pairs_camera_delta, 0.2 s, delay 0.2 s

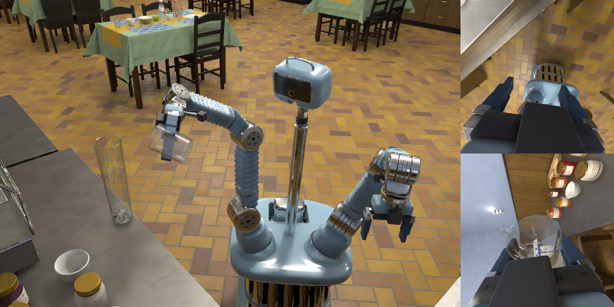R -169 -24 1027, 1 67 -74, -21 72 66, 80. L 426 226 1048, 0 85 52, -100 -5 8, 94. Camera 843, 0 -85 -52

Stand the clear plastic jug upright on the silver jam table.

R: position x=+2 y=+66 z=-23 rotation rx=+6.6 ry=-11.9 rz=+11.9 grip=-9 | L: position x=+0 y=+0 z=+0
